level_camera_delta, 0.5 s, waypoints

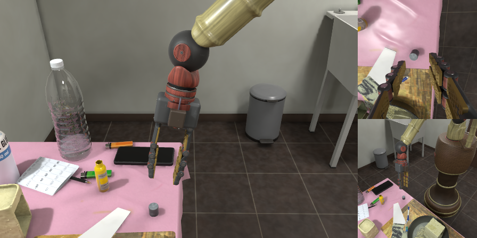R -38 484 564, -20 96 -19, 98 20 -1, 44. Camera 595, -1 52 85, 100 1 0

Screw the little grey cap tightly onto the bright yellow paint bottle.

R478529481524430492500
